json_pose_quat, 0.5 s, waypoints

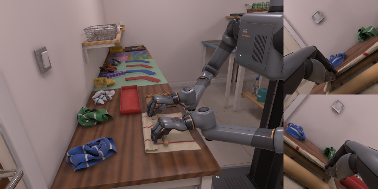R 582 -52 838, 64 1 -77, 77 2 64, 0, tips 15 40 124, 24 49 124, 6 50 125, -13 48 121. L 581 147 840, 64 2 -77, -77 -2 -64, 0, tips 15 -40 125, 24 -51 125, 6 -50 125, -13 -48 121. Base. Camera 632 783 1325, -1 -91 -41, -100 5 -8
{"right": {"position": [0.582, -0.052, 0.838], "rotation": [0.239, 0.655, 0.674, 0.243], "gripper": 0.000, "thumb": [0.015, 0.040, 0.124], "index": [0.024, 0.049, 0.124], "middle": [0.006, 0.050, 0.125], "ring": [-0.013, 0.048, 0.121]}, "left": {"position": [0.581, 0.147, 0.840], "rotation": [0.247, -0.673, 0.656, -0.236], "gripper": 0.000, "thumb": [0.015, -0.040, 0.125], "index": [0.024, -0.051, 0.125], "middle": [0.006, -0.050, 0.125], "ring": [-0.013, -0.048, 0.121]}, "base": [0.000, 0.000, 0.000]}

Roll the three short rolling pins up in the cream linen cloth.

{"right": {"position": [0.577, -0.052, 0.834], "thumb": [0.020, 0.069, 0.112], "index": [0.022, 0.032, 0.117], "middle": [0.006, 0.041, 0.121], "ring": [-0.012, 0.048, 0.121]}, "left": {"position": [0.575, 0.147, 0.836], "thumb": [0.020, -0.071, 0.111], "index": [0.022, -0.033, 0.117], "middle": [0.006, -0.042, 0.121], "ring": [-0.013, -0.047, 0.120]}}
